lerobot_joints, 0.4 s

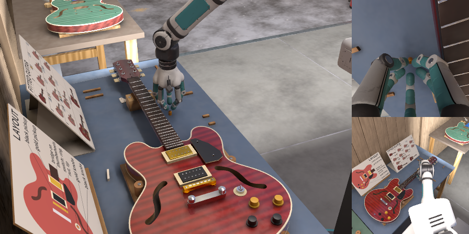R joints 49 73 62 0 45 24, 497 -502 45, 0 0 -100, 30 -95 0, 22, tips 0 -19 146, 17 -6 146, 11 16 147, -11 15 146, -18 -6 147. Torso joints 884. Base. Camera 886 627 802, -28 -78 -56, -93 36 -3
{"j1.pos": 49.0, "j2.pos": 73.3, "j3.pos": 61.5, "j4.pos": -0.1, "j5.pos": 45.1, "j6.pos": 23.6, "grip.pos": 14, "thumb_x.pos": 0.0, "thumb_y.pos": -18.8, "thumb_z.pos": 146.3, "index_x.pos": 17.3, "index_y.pos": -5.6, "index_z.pos": 146.1, "middle_x.pos": 11.1, "middle_y.pos": 15.6, "middle_z.pos": 146.7, "ring_x.pos": -11.1, "ring_y.pos": 14.9, "ring_z.pos": 146.4, "little_x.pos": -17.9, "little_y.pos": -5.6, "little_z.pos": 146.7, "t1.pos": 883.9, "forward.pos": 0.0, "left.pos": 0.0, "turn_left.pos": 0.0}

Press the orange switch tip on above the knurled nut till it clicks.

{"j1.pos": 48.9, "j2.pos": 74.8, "j3.pos": 60.3, "j4.pos": -0.3, "j5.pos": 44.8, "j6.pos": 23.8, "grip.pos": 14, "thumb_x.pos": 0.0, "thumb_y.pos": -18.8, "thumb_z.pos": 146.3, "index_x.pos": 16.8, "index_y.pos": -5.0, "index_z.pos": 145.5, "middle_x.pos": 11.4, "middle_y.pos": 15.5, "middle_z.pos": 146.2, "ring_x.pos": -11.4, "ring_y.pos": 15.2, "ring_z.pos": 146.5, "little_x.pos": -17.8, "little_y.pos": -5.6, "little_z.pos": 146.7, "t1.pos": 883.9, "forward.pos": -0.1, "left.pos": 0.1, "turn_left.pos": 0.0}
